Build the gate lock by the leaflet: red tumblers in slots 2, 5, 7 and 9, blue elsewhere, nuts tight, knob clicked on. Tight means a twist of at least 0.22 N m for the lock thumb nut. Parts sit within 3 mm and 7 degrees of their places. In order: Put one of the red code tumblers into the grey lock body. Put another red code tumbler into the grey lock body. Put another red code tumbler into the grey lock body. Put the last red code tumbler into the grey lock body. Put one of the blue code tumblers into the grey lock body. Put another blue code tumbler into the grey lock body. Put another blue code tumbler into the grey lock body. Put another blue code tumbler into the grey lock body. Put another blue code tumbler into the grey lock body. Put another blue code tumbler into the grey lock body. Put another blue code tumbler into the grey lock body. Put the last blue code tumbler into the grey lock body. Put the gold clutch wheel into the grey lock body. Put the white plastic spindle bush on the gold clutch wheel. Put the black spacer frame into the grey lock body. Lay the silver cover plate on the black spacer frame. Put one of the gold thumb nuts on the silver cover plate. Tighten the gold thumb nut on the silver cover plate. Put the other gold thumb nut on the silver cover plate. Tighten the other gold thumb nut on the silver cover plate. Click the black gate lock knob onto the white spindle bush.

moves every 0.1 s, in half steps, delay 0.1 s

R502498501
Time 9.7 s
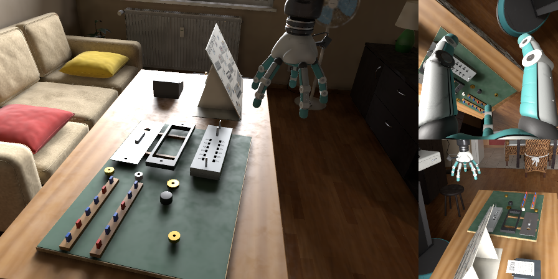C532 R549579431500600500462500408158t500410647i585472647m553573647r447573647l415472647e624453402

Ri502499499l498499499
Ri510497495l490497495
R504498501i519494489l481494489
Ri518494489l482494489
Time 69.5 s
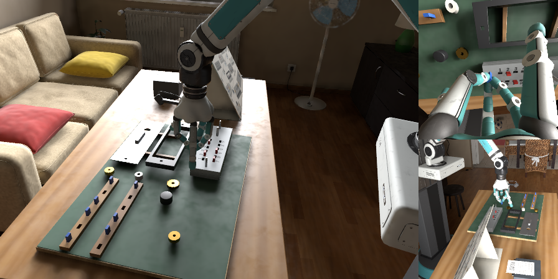C532 R496621439500600499599500514003t500491646i600467640m506508647r494508647l410471645e560488404

R535516527501570498500
R520526516500536500500
R511520506500514500500
R505506504r511488490
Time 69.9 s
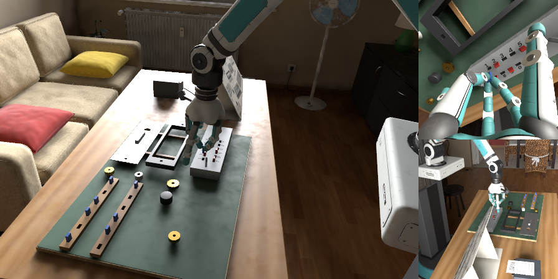C532 R501626443501600499598499480003t500491646i600467640m506508647r494508647l410471645e561489407

hold
hold
hold
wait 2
R501510498502510501500
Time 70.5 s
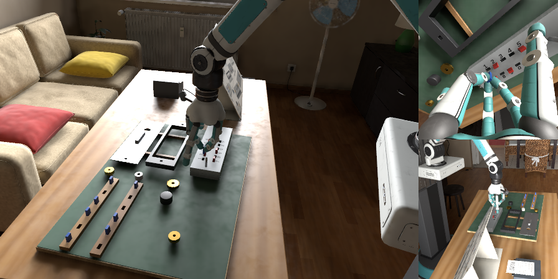C532 R501626443501600500598499480003t500491646i600467640m506508647r494508647l410471645e561489407

R501520496502520501500
R501520496500516500500
R501514498m492493495
R502514501500502500500
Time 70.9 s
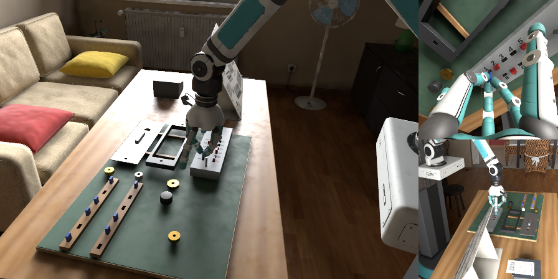C532 R500630443500600500595500470003t500491646i600467640m507508648r494508647l410471645e559491408

R503512500
R503506500
hold
hold
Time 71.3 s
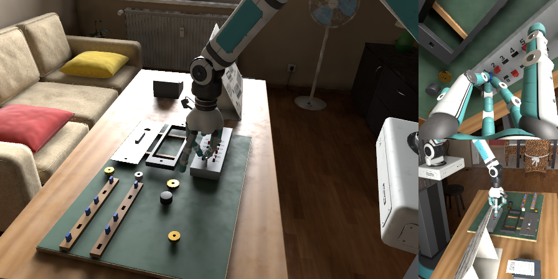C532 R500632443501600500595500470003t500492646i600467640m507508648r494508647l410471645e558492408

hold
R502506501
R502512501t500509495m494495496r509490493
R503510500t500503499m498498499r503497498
Rt500499500m500501500r500501500
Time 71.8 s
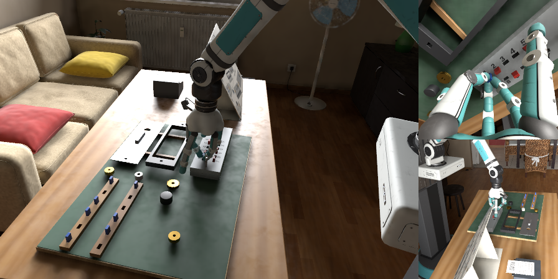C532 R500634443501600500595499470003t500491646i600467640m507508648r494508648l410471645e557493409

R503500500
Rt500500499m501501500r500501499
Rt500499499m501501500r500501499
Rt500497500m502503500r499502500
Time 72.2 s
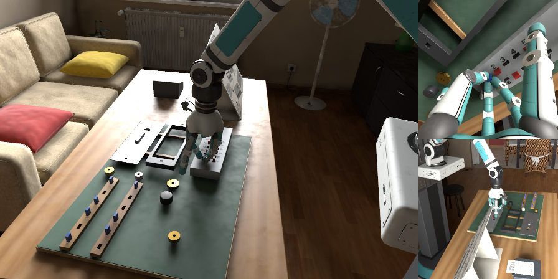C532 R500634443501600500595500470006t500489646i600467640m507509648r493510647l410471645e557493409

Rt500493500i504499497m505508500r497505500l492497496
Rt500492500i507498495m506509499r496505499l487495492
Rt500495501i510497492m505508499l486495491
Ri507498494m502503500l488496491
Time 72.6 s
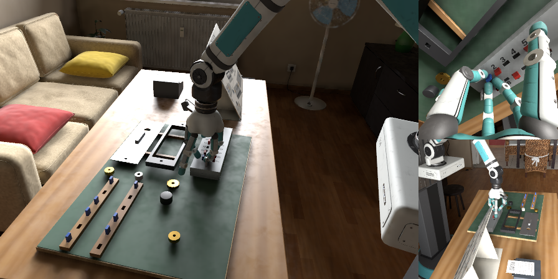C532 R501634443501600500595499470020t500482646i604466637m512515647r490514646l402468640e557493409

Ri506498495m499500500l489496491
Ri504499496m498498501l492497493
R502496501t500499500m499499500r499501501l494498495
R502476501t500498500i502499498
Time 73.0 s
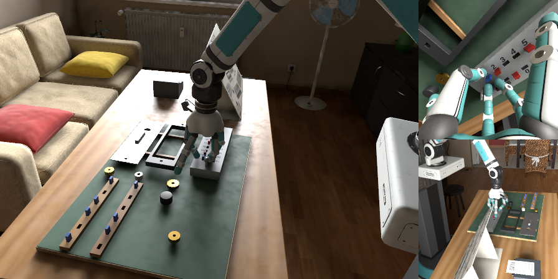C532 R501634443501600500595500470022t500481647i611464631m512516647r489515646l390464631e557493409

R498456499500496500500
R489450491500474500500m501501500r499501500
R475458483500446500500
R463474476500420500500
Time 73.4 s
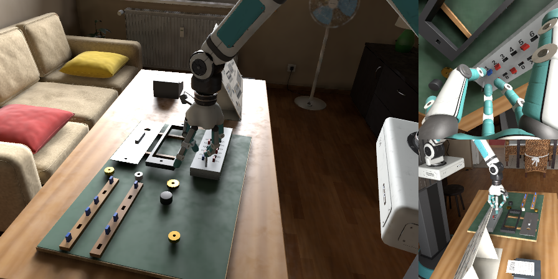C532 R499626442500600500598500483024t500480647i613463629m512516647r488516647l387463629e560489406

R458490472499404502500
R457498471497398500500
R454498471500396500500
R454498468500396500500
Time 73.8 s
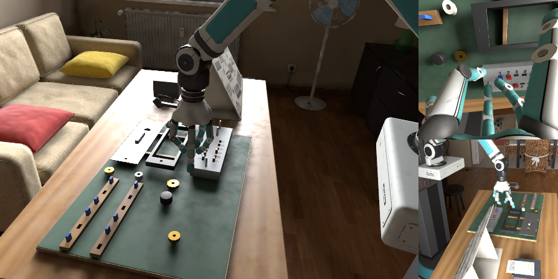C532 R489624436500600500586500551025t500479647i613463629m512517647r487517647l387463629e555492403

R454498468499396502500
R454498471499396502500
R454498471500396500500
R454498468500396500500
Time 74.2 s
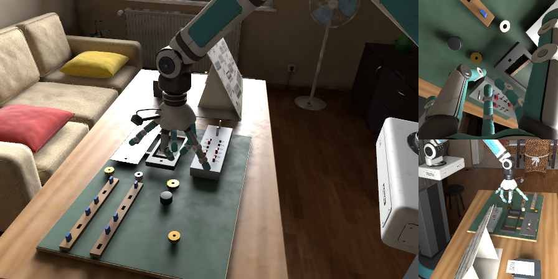C532 R479624429500600500526500597025t500479647i613463629m512517647r487517647l387463629e550496400

R455500470499396502500
R454498471499396502500
R454498471500396500500
R454498471500396500500
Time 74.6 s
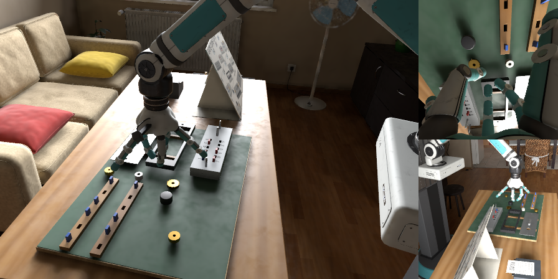C532 R468624422500600500451500587025t500479647i613463629m512517647r487517647l387463629e545501397

R457502471499398502500
R461512475499408502500
R469524481500424500500
R482538488500454500500
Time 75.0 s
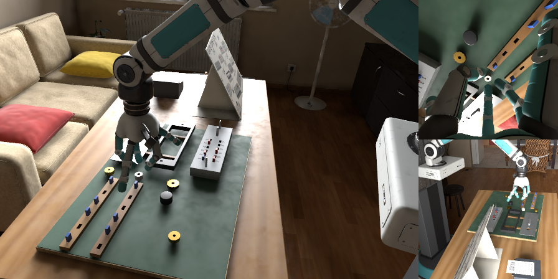C532 R459626417501600500406500534025t500479647i613463629m512517647r487517647l387463629e540507394

R494542495
R501528498499498502500
hold
hold
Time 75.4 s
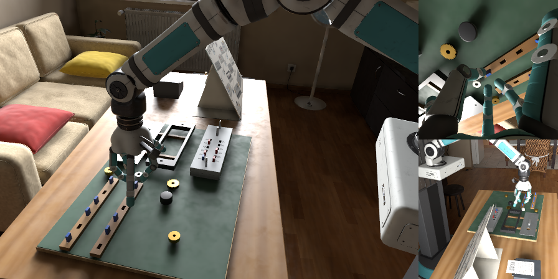C532 R457633415500600500402501520025t500479647i613463629m512517647r487517647l387463629e538511394

R503498502
hold
hold
hold
R502512501
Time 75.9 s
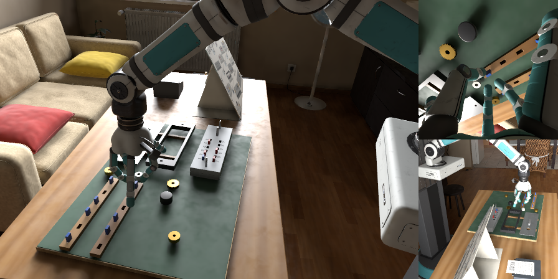C532 R457633415500600500402500521025t500479647i613463629m512517647r487517647l387463629e538511394

R502524501t500503500m499498500r502498500
R502524501t500506500m497496500r504496500
R500510500m497496500r504496500
R503502500t500506500m496495500r504495500
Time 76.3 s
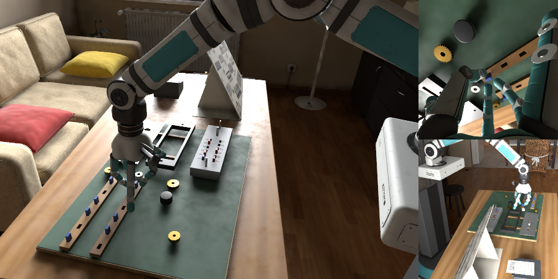C532 R457638415500600500402500521017t500484647i613463629m510514647r490514647l387463629e536514395

Rt500506499m496495499r503495499
Rt500506499m496495499r503495499
Rt500506500m497495500r503495500
Rt500499500m497496500r503496500
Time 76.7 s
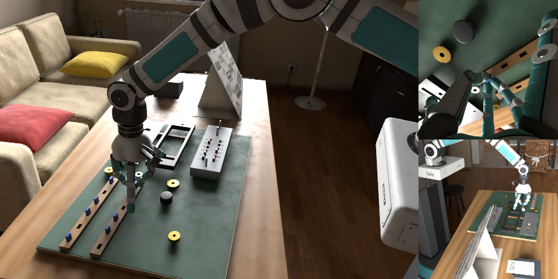C532 R457638415500600500402500521006t500490647i613463629m507510647r493509647l387463629e536514395

Rt500503498m498498498r502497498l501500501
Rt500508494i496501504m495494494r505494494l505502504
Rt500514491i494502505m493492492r507492492l506502505
Ri494502505l506502505
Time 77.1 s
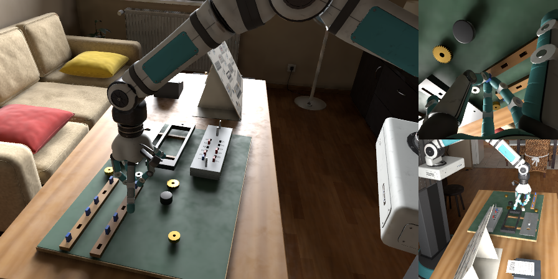C532 R457638415500600500402500521004t500491646i610464632m506508646r493508646l391464632e536514395

Rt500512493i494502505l506502505
R502494501i494502505m494492494l506502505
R502476501i494502505l506502504
R503454502i494502504l506502504
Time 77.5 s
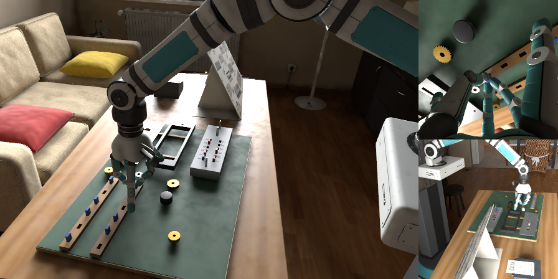C532 R457636415500600500402500521003t500491646i603466638m506508646r494508646l398467638e537513395

R506436505l506502504
R511430509500506500500l507502504
R522444517500536500500i496502503l507502504
R533464526500568500500i495502503l506502503
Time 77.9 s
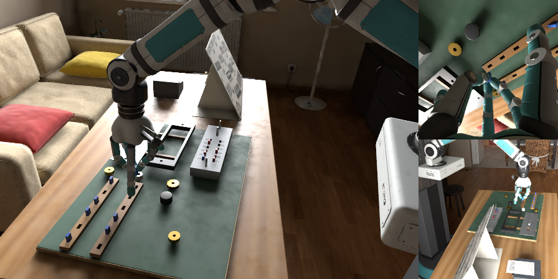C532 R459623417500600500405500531003t500491646i598468641m506508646r494508646l406469643e542505395

R545484536500590500500m493491494l505502502
R552494544500602500500i498500501
R557498547498606499500i498500501r506492494l502501501
R555498546500604500500
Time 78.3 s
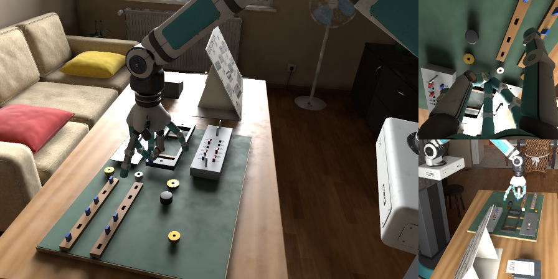C532 R469621426500600500449500586003t500491646i594469643m506508646r494508646l411471645e547499398

R556498545501604498500
R556498545501606498500
R557498547500606500500
R557498547500604500500
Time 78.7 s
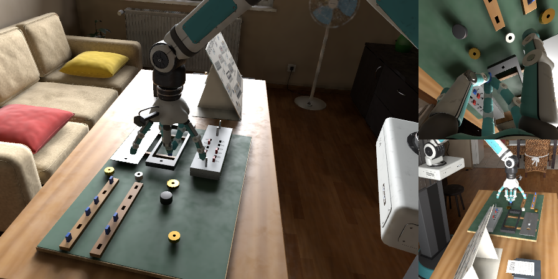C532 R481621435500600500525500597003t500492646i592469644m506508646r493509646l411471645e553494403

R555498546500604500500
R555498546501606498500
R555498546501606498500
R555498546502606501500
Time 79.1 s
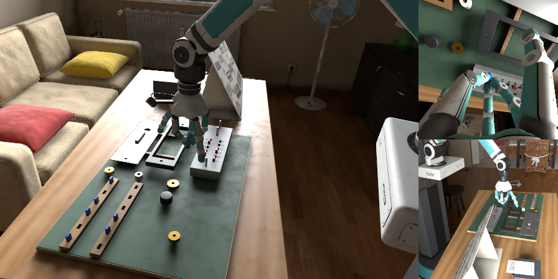C532 R492621445501600500586500551003t500492646i592469644m506508646r493509646l411471645e558491407

R555500543500604500500
R550504540500598500500
R536516529501568498500
R523526516501536498500
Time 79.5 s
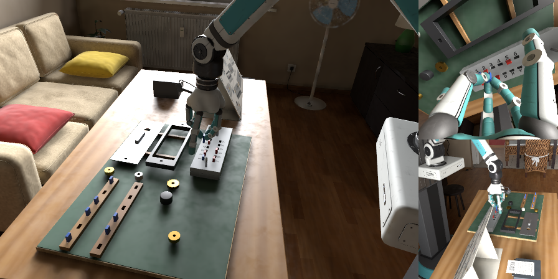C532 R502623453500600500599500486003t500492646i592469644m506508646r493509646l411471645e562490411

R511520506500514500500t500512492r506493495
hold
hold
hold
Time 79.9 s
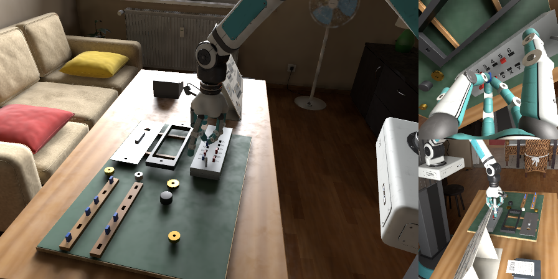C532 R503626454500600500598500480003t500492645i592469644m506509646r493509646l411471645e562491412

hold
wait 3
R500510500500502500500
R498520499500504500500
R500520497
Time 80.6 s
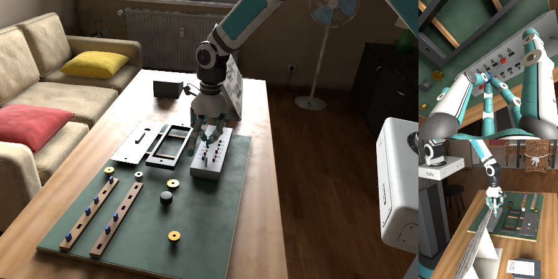C532 R503627454500600500598500479003t500492645i592469644m506509646r493509646l411471645e561492413

R501514498
R503514500
R503512500
R501506498
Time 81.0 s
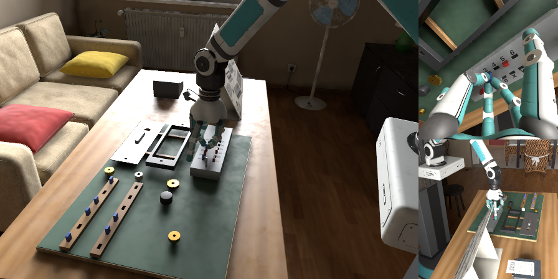C532 R503631454500600500598499479003t500492645i592469644m506509646r493509646l411471645e559494414

hold
hold
R502498501
R502500501m492491493r506493496
R503506500
